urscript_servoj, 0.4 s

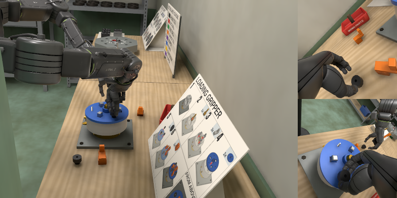R joints 90 24 -104 79 117 -63 -65, 521 -40 980, 7 -17 -98, -35 92 -18, 22, tips 13 22 104, 20 58 105, 5 57 104, -8 34 53, -18 33 48. L joints 82 62 -112 118 31 -54 82, 488 242 911, 0 0 -100, -100 0 0, 34, tips 12 -16 104, 19 -62 105, 5 -63 105, -8 -34 55, -18 -33 50. Torso joints 789. Base. Camera 538 -915 1447, 10 90 -43, 99 -7 7
servoj([1.5716, 0.4223, -1.8174, 1.3784, 2.0494, -1.0929, -1.1424]) # right
rq_move(185) # right
set_thumb([0.013, 0.022, 0.104]) # right
set_index([0.020, 0.058, 0.105]) # right
set_middle([0.005, 0.057, 0.104]) # right
set_ring([-0.008, 0.034, 0.053]) # right
set_little([-0.018, 0.033, 0.048]) # right
servoj([1.4308, 1.0885, -1.9584, 2.0645, 0.5409, -0.9358, 1.4230]) # left
rq_move(147) # left
set_thumb([0.012, -0.016, 0.104]) # left
set_index([0.019, -0.062, 0.105]) # left
set_middle([0.005, -0.063, 0.105]) # left
set_ring([-0.008, -0.034, 0.055]) # left
set_little([-0.018, -0.033, 0.050]) # left
set_torso([0.789])
set_base([0.000, 0.000, 0.0000])

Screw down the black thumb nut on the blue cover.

servoj([1.8145, 0.4573, -2.1405, 1.7072, 1.5529, -0.6435, 0.3644]) # right
rq_move(233) # right
set_thumb([0.014, 0.037, 0.100]) # right
set_index([0.019, 0.052, 0.104]) # right
set_middle([0.005, 0.052, 0.103]) # right
set_ring([-0.008, 0.034, 0.050]) # right
set_little([-0.017, 0.033, 0.046]) # right
servoj([1.4264, 1.0891, -1.9517, 2.0615, 0.5447, -0.9348, 1.4172]) # left
set_thumb([0.013, -0.016, 0.104]) # left
set_little([-0.017, -0.033, 0.049]) # left
set_base([0.000, 0.000, 0.0006])
